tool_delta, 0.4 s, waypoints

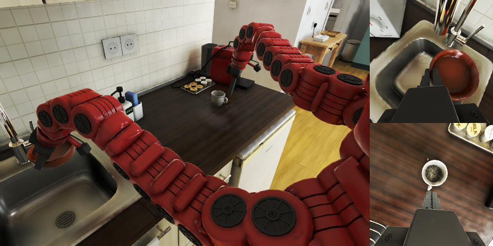R 218 484 943, -12 99 6, 42 0 91, 2. L -403 455 448, -57 81 13, 6 -12 99, 7. Camera 1459, 1 57 82, 100 -1 0

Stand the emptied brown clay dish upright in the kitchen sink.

R550504505496509531504 L500500499500500500493
